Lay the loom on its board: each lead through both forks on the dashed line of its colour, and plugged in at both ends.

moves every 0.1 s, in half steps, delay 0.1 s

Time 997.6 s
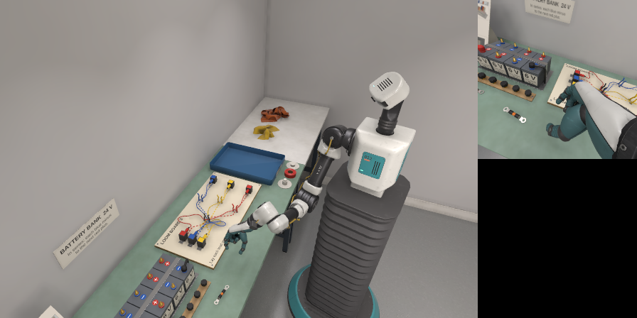C536 R496762458483590460408500540030t515516624i515578625m506543575r490540566l478539560e582749518

hold
hold
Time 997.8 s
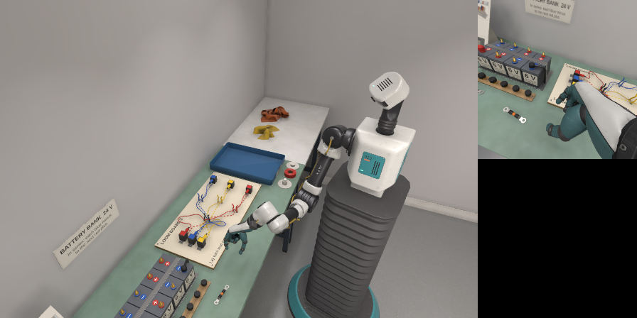C536 R496762458483590460408500540030t515516624i515578625m506543575r490540566l478539560e582749518

done
